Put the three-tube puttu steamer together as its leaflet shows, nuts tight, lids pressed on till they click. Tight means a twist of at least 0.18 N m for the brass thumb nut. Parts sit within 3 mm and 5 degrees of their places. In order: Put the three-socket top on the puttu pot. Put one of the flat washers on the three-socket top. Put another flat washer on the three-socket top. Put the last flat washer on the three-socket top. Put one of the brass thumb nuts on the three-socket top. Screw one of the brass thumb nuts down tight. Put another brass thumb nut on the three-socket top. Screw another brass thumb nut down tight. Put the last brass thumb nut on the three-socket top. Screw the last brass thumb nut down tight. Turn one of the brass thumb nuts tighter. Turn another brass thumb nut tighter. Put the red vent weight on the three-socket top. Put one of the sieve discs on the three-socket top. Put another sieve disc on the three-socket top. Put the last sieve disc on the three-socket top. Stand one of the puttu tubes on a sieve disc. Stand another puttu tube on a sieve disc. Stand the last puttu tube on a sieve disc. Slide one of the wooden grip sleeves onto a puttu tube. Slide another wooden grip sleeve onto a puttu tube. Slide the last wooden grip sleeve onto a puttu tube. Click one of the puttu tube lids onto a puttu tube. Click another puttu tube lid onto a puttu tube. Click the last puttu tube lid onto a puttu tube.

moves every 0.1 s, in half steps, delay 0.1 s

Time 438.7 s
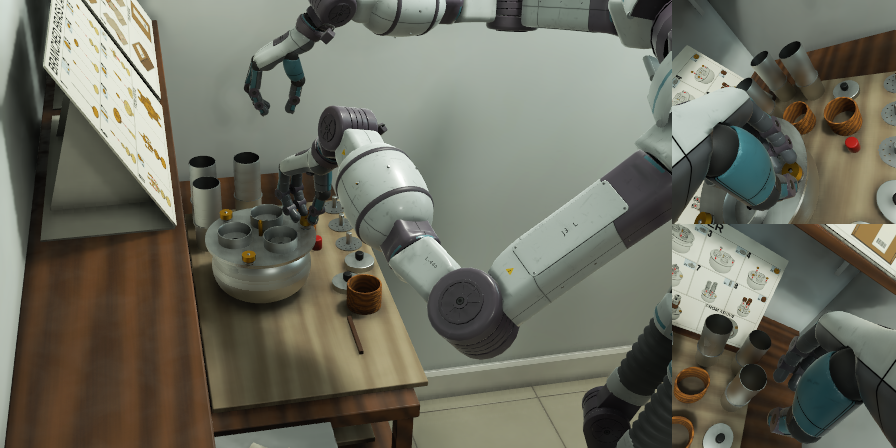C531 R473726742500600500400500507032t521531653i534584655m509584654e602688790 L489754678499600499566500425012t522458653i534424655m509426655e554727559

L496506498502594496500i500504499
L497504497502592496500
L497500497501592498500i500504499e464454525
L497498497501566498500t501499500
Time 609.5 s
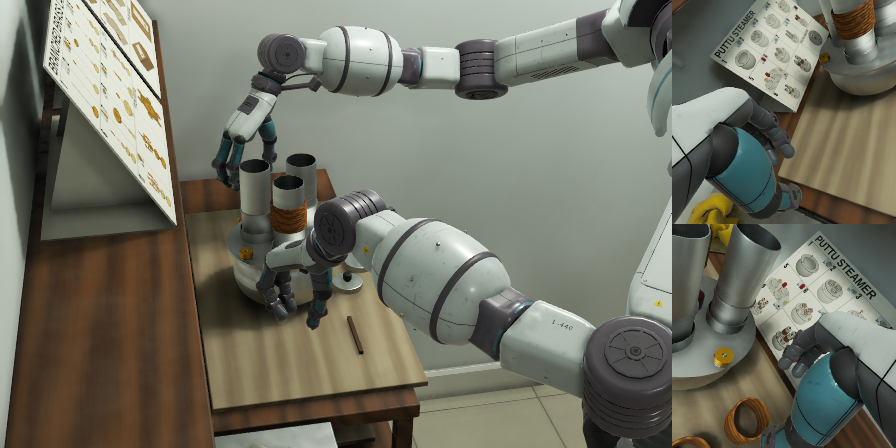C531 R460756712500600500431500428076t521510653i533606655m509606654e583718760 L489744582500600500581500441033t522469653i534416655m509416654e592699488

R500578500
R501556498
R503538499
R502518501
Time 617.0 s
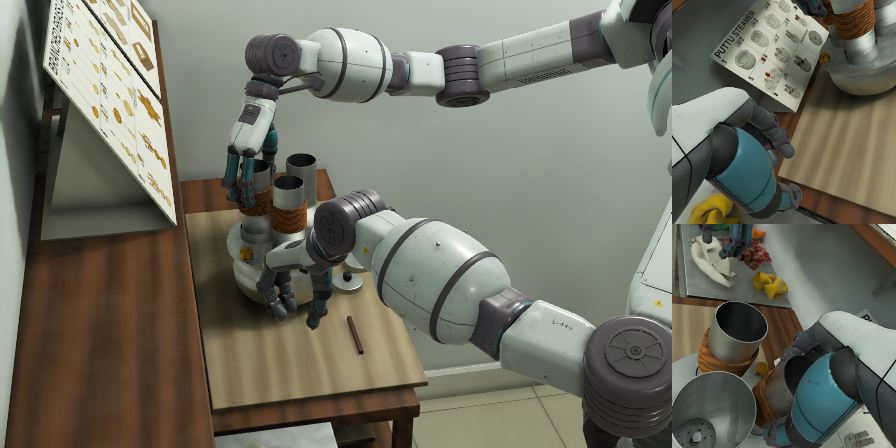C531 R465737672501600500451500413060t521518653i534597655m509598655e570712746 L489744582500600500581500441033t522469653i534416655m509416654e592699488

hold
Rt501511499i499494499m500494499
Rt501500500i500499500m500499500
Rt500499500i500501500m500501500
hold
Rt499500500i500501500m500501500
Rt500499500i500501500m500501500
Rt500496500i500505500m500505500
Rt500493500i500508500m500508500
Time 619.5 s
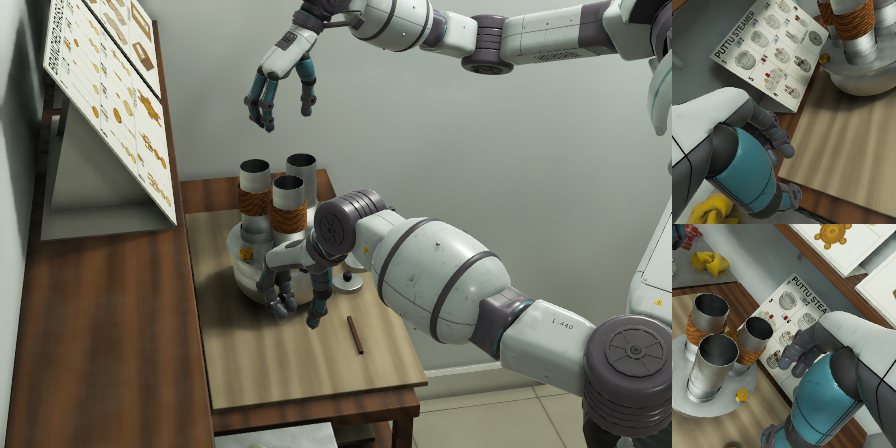C531 R482714710500600500416500445075t521510653i534606655m509606655e595705778 L489744582500600500581500441033t522469653i534416655m509416654e592699488

R519604544501536498500
R508622517502536501500
R501628503502528501500
R499630497502514501500e530546492
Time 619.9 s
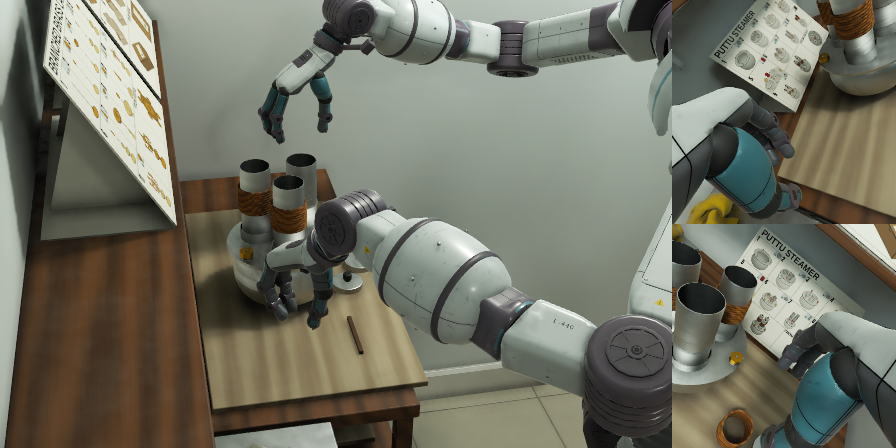C531 R486734718500600500405500469075t521510653i534606655m509606655e606714780 L489744582500600500581500441033t522469653i534416655m509416654e592699488

R499628497e527540490
R500622500
R500606500
R503590499
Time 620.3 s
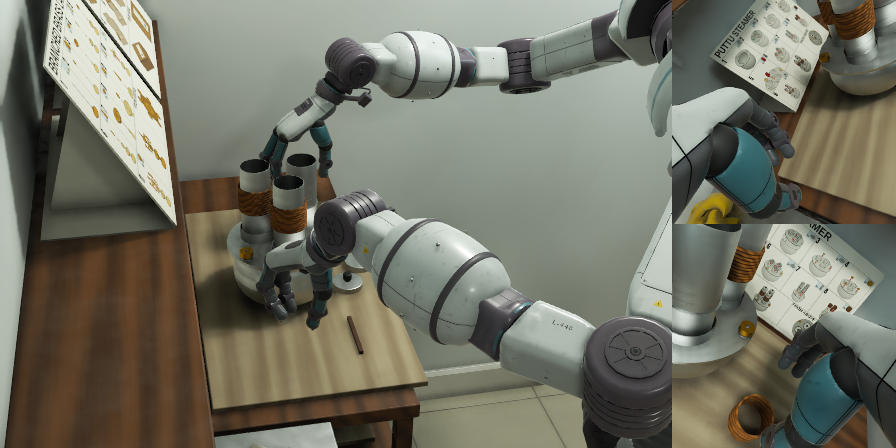C531 R485759718500600500404500472075t521510653i534606655m509606655e610722778 L489743582500600500581500441033t522469653i534416655m509416654e592699488

R501568498
R500546500
R500528500
hold
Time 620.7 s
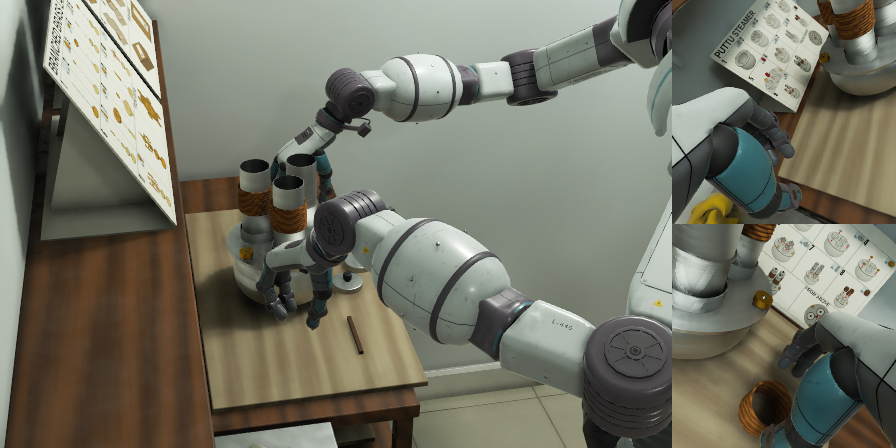C531 R485772718500600500404500472075t521510653i534606655m509606655e612726776 L489744582500600500581500441033t522469653i534416655m509416654e592699488

hold
hold
hold
R497518501
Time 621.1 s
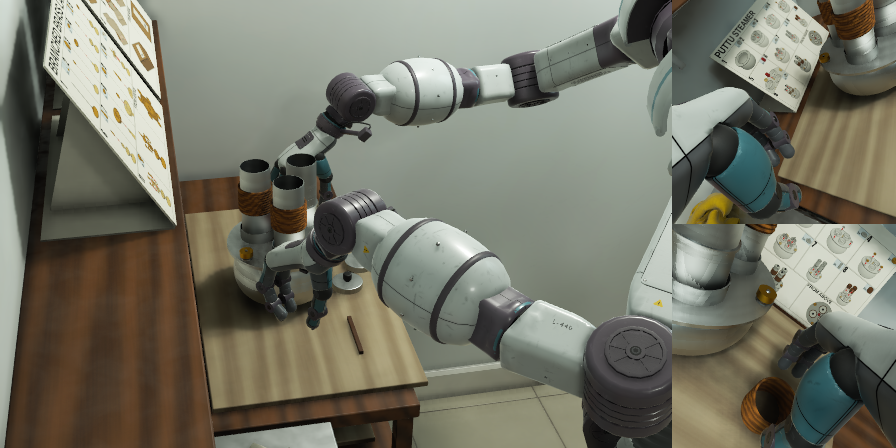C531 R486772718500600500404500472075t521510653i534606655m509606655e612726776 L489744582500600500581500441033t522469653i534416655m509416654e592699488

R497536501500502500500
R497546501
R498538499
R501524498
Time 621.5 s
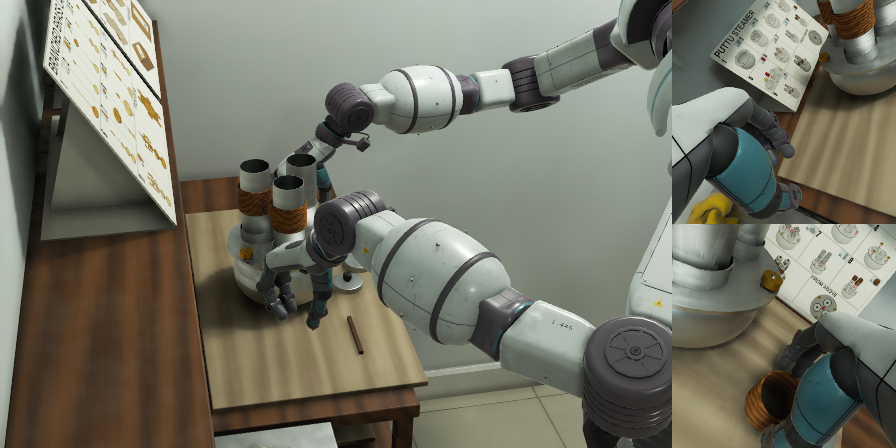C531 R485780718500600500404500473075t521510653i534606655m509606655e613729774 L489744582500600500581500441033t522469653i534416655m509416654e592699488

hold
hold
hold
hold
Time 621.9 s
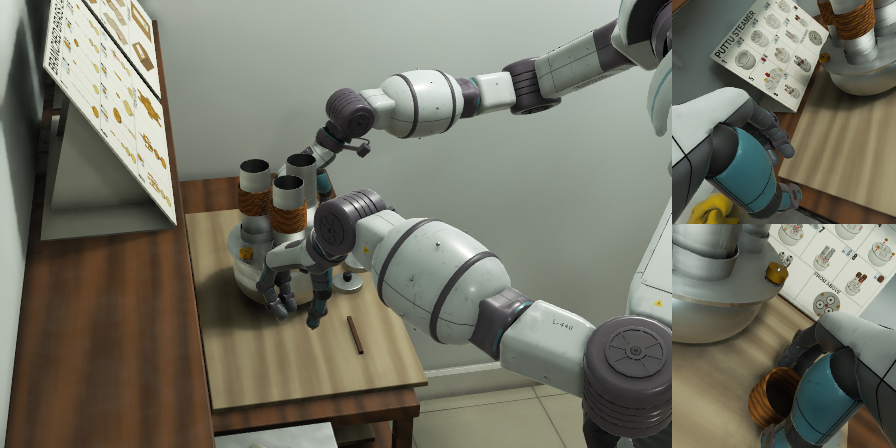C531 R485781718500600500404500473075t521510653i534606655m509606655e613729774 L489744582500600500581500441033t522469653i534416655m509416654e592699488

Rt500502500i500497500m500496500
Rt500504500i500496500m500495500
Ri500496500m500495500
Rt500504500i500495500m500495500
Rt500504500i500495500m500495500
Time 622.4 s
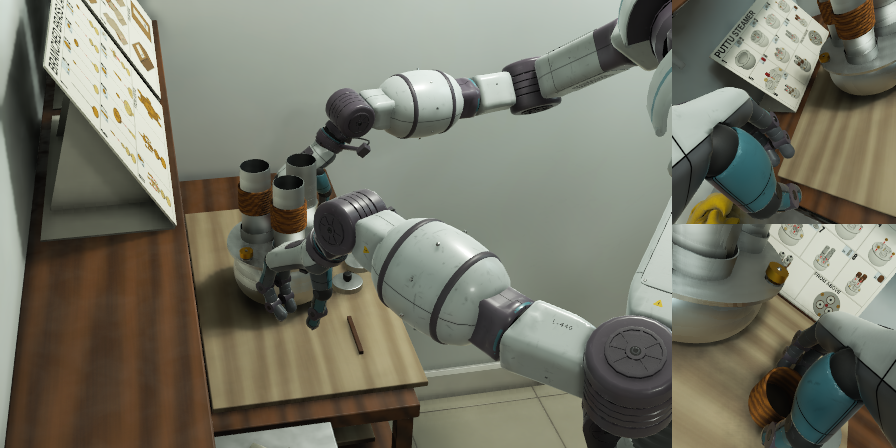C531 R485781718500600500404500473066t521514654i534601655m509600655e613729774 L489744582500600500581500441033t522469653i534416655m509416654e592699488

Ri500495500m500494500
Rt500499500i500499500m500499500
Rt500507499i499497499m500497499
Rt501517498i499493499m500494498
Rt501523497i499490499m500490497
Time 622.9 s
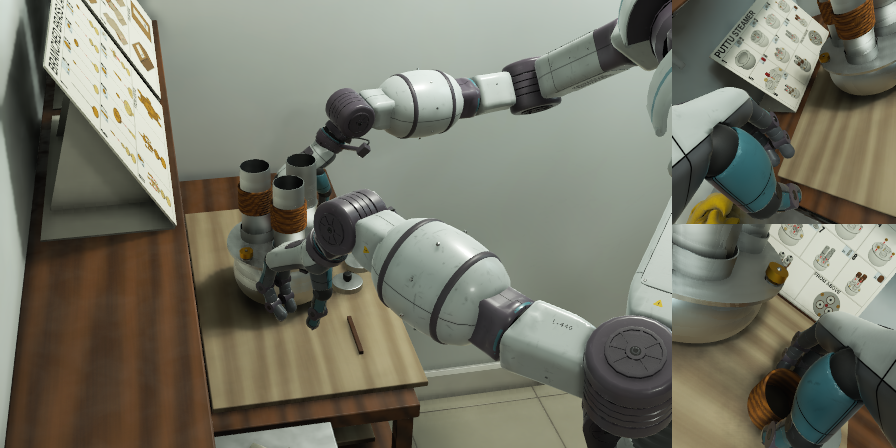C531 R485781718500600500404500473062t521515653i534598654m509597655e613729774 L489744582500600500581500441033t522469653i534416655m509416654e592699488

R500492500t501521498
R500476500t501522497i499488499m499488498
R497454501
R500434500
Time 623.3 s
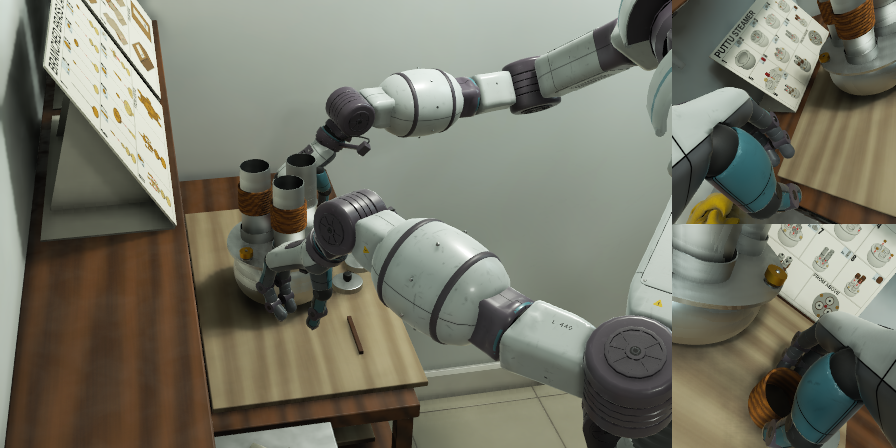C531 R485778718500600500404500473060t521517653i534597655m509597654e613728775 L489744582500600500581500441033t522469653i534416655m509416654e592699488

R500416500
R500400500
R499388502e477456520
R500384500
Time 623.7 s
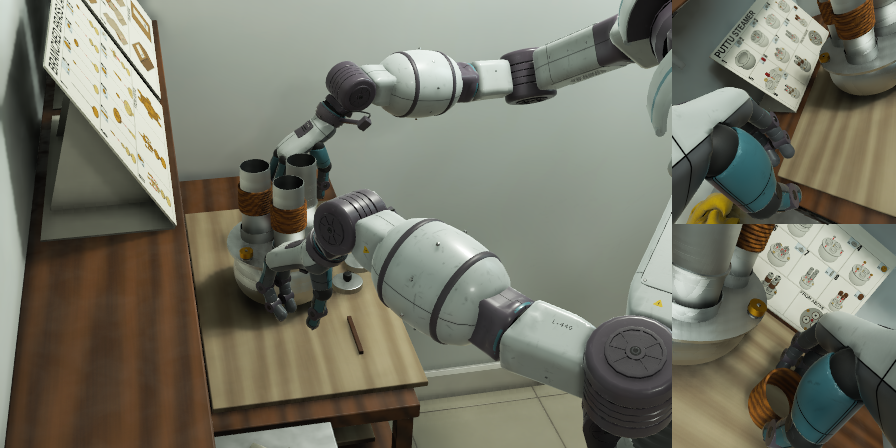C531 R485761718500600500404500473059t521517653i534597655m508596655e610722778 L489744582500600500581500441033t522469653i534416655m509416654e592699488

R498382499499508497500
R500382496499524497500
R499384488500540500500
R501388474500548500500
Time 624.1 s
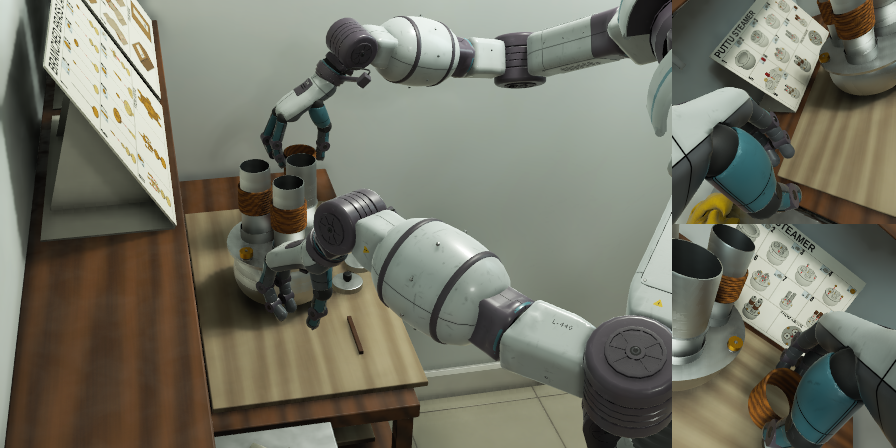C531 R485737718500600500401500483059t521517653i534597655m508596655e604715779 L489744582500600500581500441033t522469653i534416655m509416654e592699488

R501396454501552498500
R501406435503554499500
R503422416503554499500
R504440401503554499500
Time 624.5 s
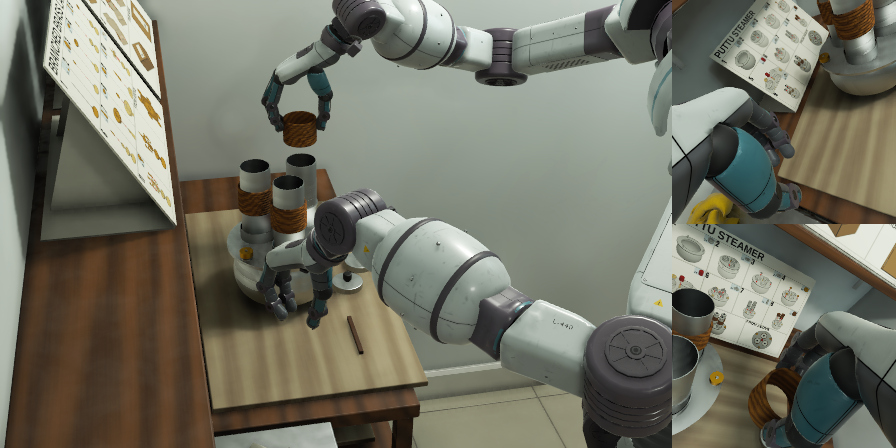C531 R486717708500600499402500519059t521517653i534597655m508596655e589712769 L489744582500600500581500441033t522469653i534416655m509416654e592699488

R505458403503548499500e407488409
R503474416503538499500e427488420
R501484435503530499500e444480439
R503488440503526499500e448438474
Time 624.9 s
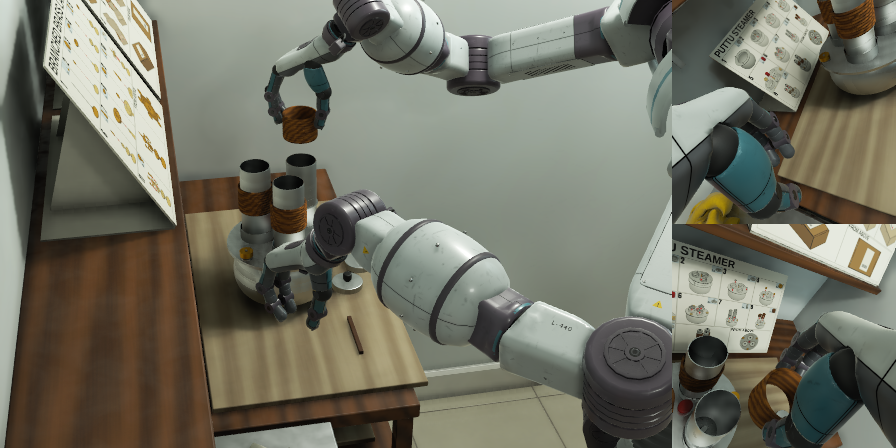C531 R486709690499600499412500548059t521517653i534597655m508596655e574710754 L489744582500600500581500441033t522469653i534416655m509416654e592699488

R504496443501526498500e450402499
R503506446501524498500e455396506
R502516461e473430501
R501520478e489466504
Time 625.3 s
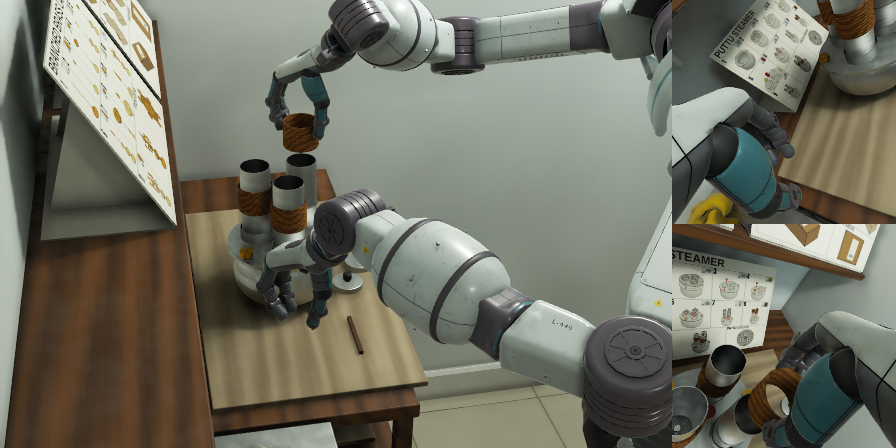C531 R487709679500600500422500562059t521517653i534597655m508596655e565693754 L489744582500600500581500441033t522469653i534416655m509416654e592699488

R500514496498500499500e500490504
hold
hold
hold
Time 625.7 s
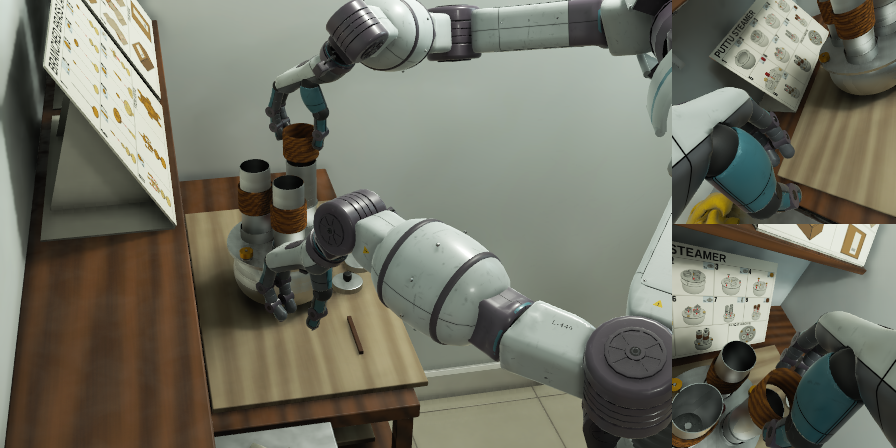C531 R487711678500600500422500563059t521517653i534597655m508596655e565691754 L489743582500600500581500441033t522469653i534416655m509416654e592699488

Rt500522497m501489497
hold
R500502500
R502510501e502498505
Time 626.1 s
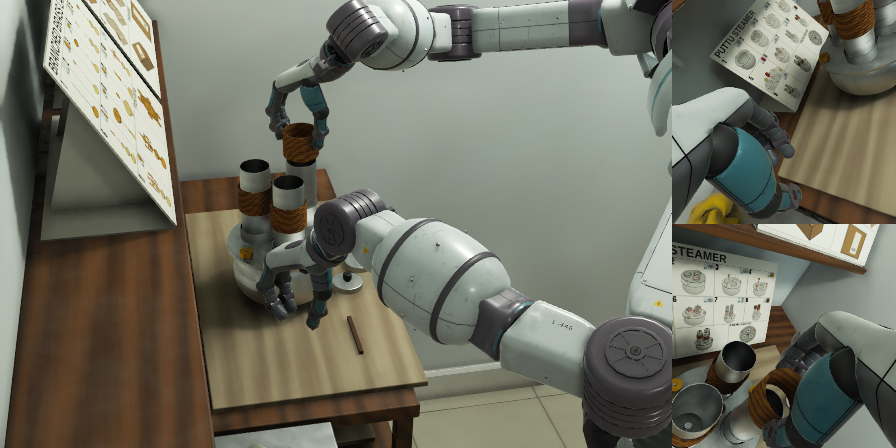C531 R487711678500600500422500563059t521517653i534596655m509597655e565691754 L489744582500600500581500441033t522469653i534416655m509416654e592699488

R503516499499500502500e503494508
R501518498e504488511
R501518498e502486510
R500520500e502486510
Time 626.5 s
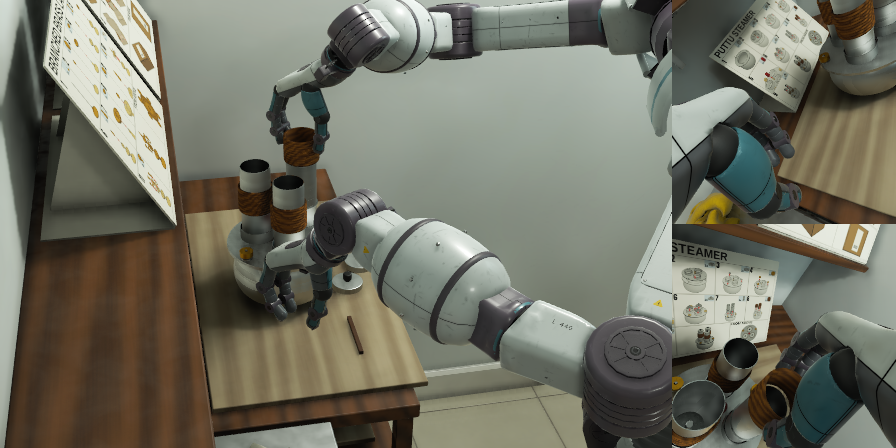C531 R487714677499600499422500563059t521517653i534596655m509597655e566689756 L489743582500600500581500441033t522469653i534416655m509416654e592699488

R500528500e502490510
R500536500e504490511
R500548500e507502510
R499556502e508516506
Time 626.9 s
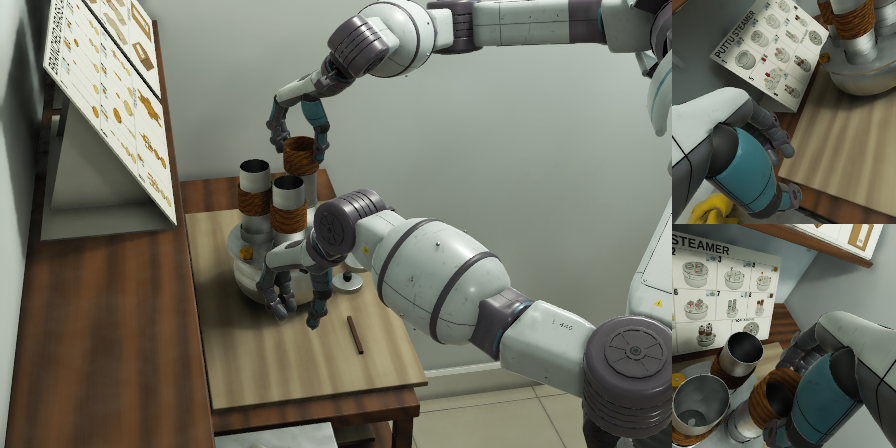C531 R487721677499600500422500563059t521517653i534596655m509597655e567688758 L489744582500600500581500441033t522469653i534416655m509416654e592699488

R499560502e510526502
R502558501e511526501
R500550500e511522501
R500538500e506516501
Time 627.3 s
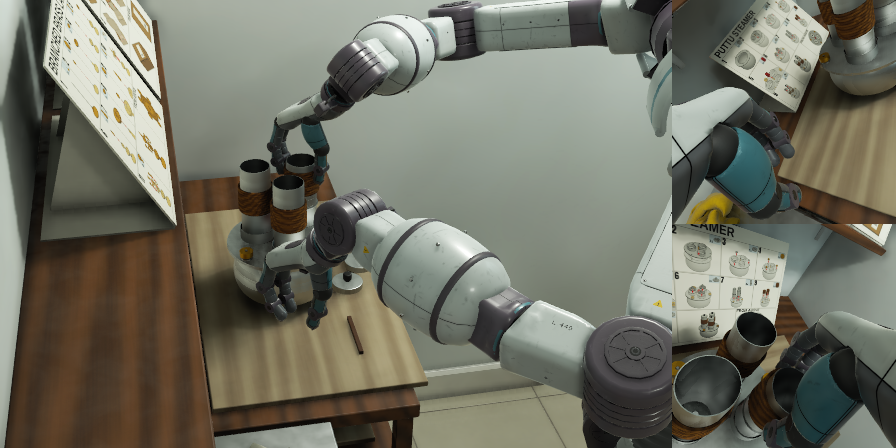C531 R487732678499600499422500563059t521517653i534596655m509597655e569693758 L489743582500600500581500441033t522469653i534416655m509416654e592699488

R501528498
R500514500
R500502500
hold
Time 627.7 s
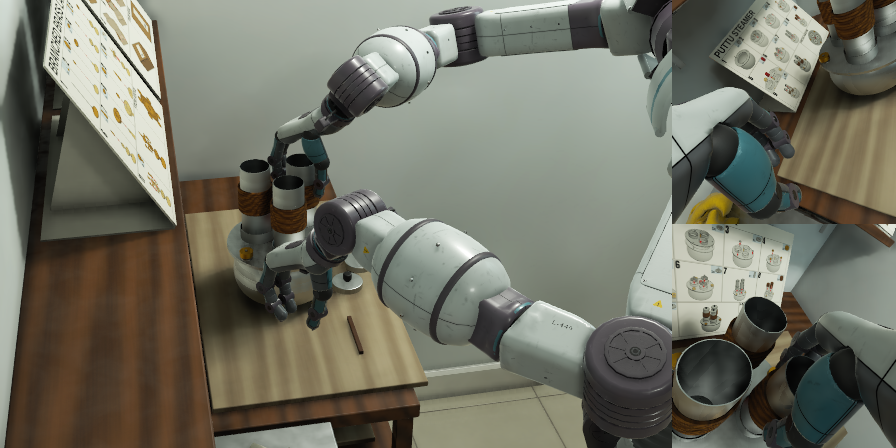C531 R487737678499600499422500563059t521517653i534596655m509597655e569694759 L489743582500600500581500441033t522469653i534416655m509416654e592699488

hold
Rt501511499i499494499m500494499
Rt500501500i500499500m500499500
Rt500499500i500501500m500501500
hold
Rt500500499i500501500m500501500
Rt500499500i500501500m500501500
Rt500496500i500506500m500505500
Rt500493501i499509500m500508500
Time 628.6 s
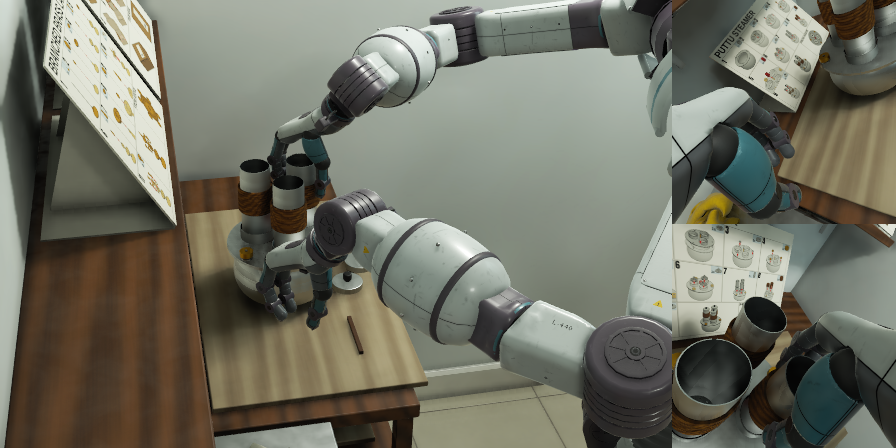C531 R487737677499600499422500563065t521513653i535599655m509599655e569695759 L489744582500600500581500441033t522469653i534416655m509416654e592700488

Rt501496500i499506500m500506500
Rt501499500
R500490500t501502500
R500472500t500501500
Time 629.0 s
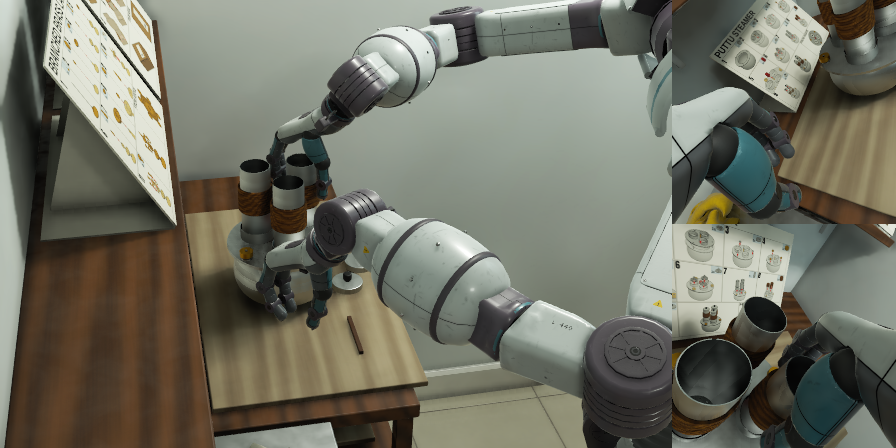C531 R487737677499600499422500563076t521509653i534606655m509606655e569694759 L489744582500600500581500441033t522469653i534416655m509416654e592700488

R500454500
R500444500
R500454500
hold
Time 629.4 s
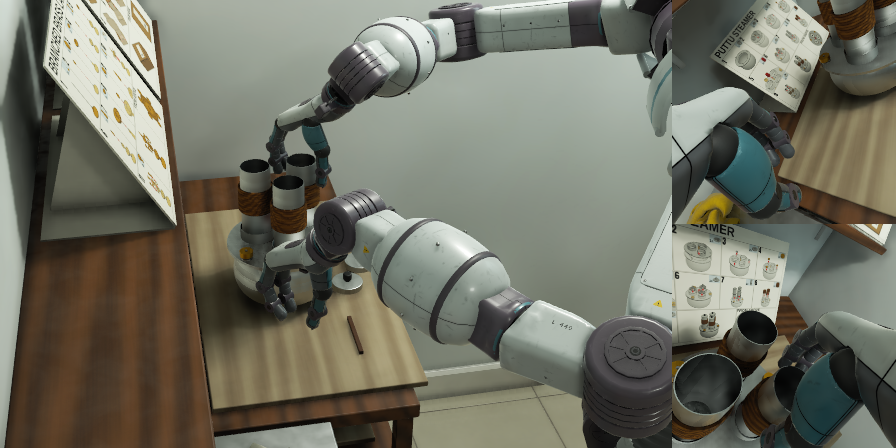C531 R487727678499600499422500563076t521510653i534606655m509606655e568691758 L489744582500600500581500441033t522469653i534416655m509416654e592699488

hold
hold
R500498500
R500494500t500502500i500499500m500498500
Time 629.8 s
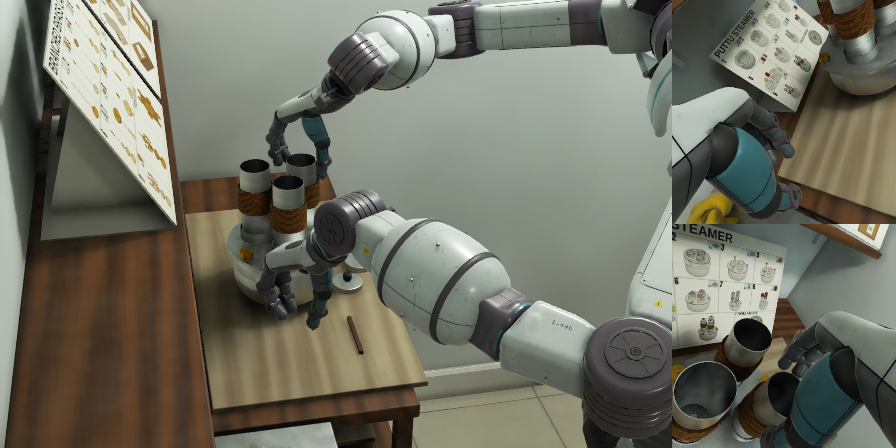C531 R487726678499600499422500563076t521510653i534606655m509606655e568691758 L489744582500600500581500441033t522469653i534416655m509416654e592700488

R500476500t500505500i500495500m500495500e496482500
R499454502500498500500t500508500i500492500m500491500e494470504
R497434516500488500500t500510500i500490500m500490500e505460522
R496440538500474500500t500511500i500490500m500489500
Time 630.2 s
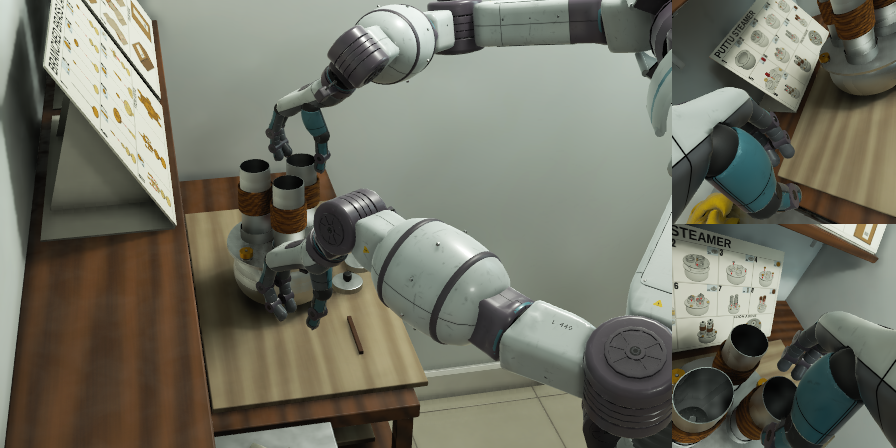C531 R487720678499600499421500562063t522516653i534600655m509599655e567686760 L488743582500600500581500441033t522469653i534416655m509416654e592699488

R492474567500460500500t500510500i500490500m500489500
R488518589498450499500t500509500i500489500m500489500
R487548600498446499500t500509500i500489500m500494500
R485552601497444501500t500509500i500494500m500494500e595504590
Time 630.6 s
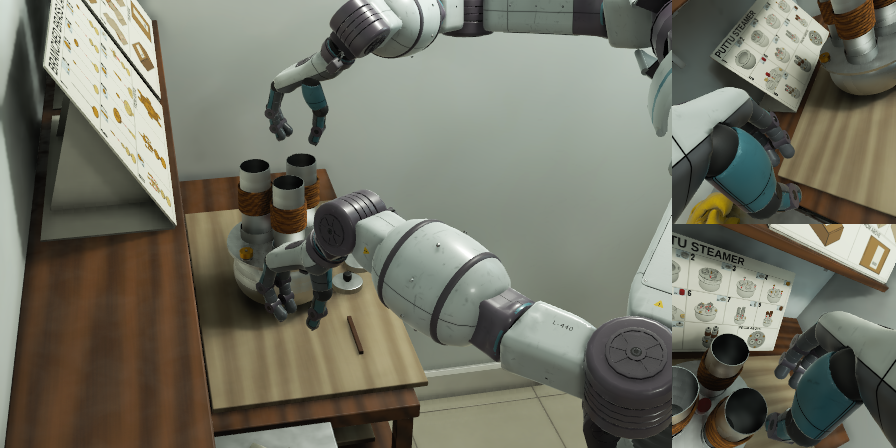C531 R485717691500600500407500537037t522528653i534586655m509585655e580684775 L489744582500600500581500441033t522469653i534416655m509416654e592699488

R486552597497442501500t500503500i500496500e591498579
R486552597497444501500t500504500i500498500e586498568
R486554597497444501500t500504499i500496499m500497499e578500555
R486552599497444501500t500501500i500499500m500499500
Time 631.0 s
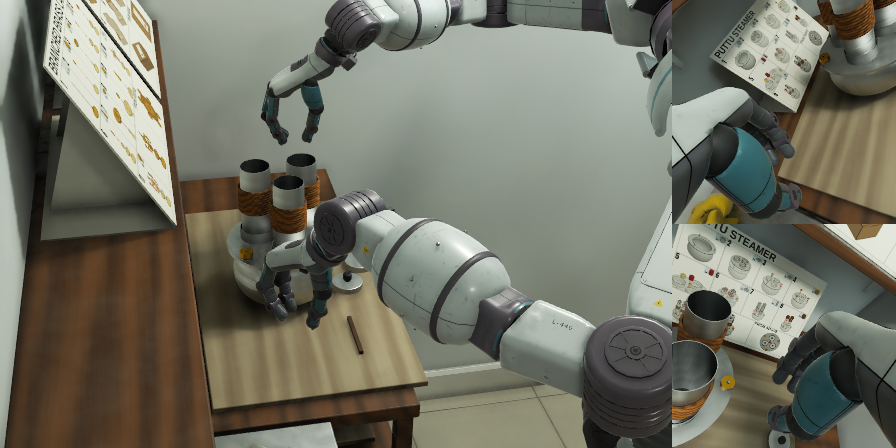C531 R482727710500600501400500498025t522535653i534580655m509580655e596683788 L489744582500600500581500441033t522469653i534416655m509416654e592699488

R486554599497444501500t499501500
R486556597497444501500i500501500
R486564588497444501500
R487576576497444501500
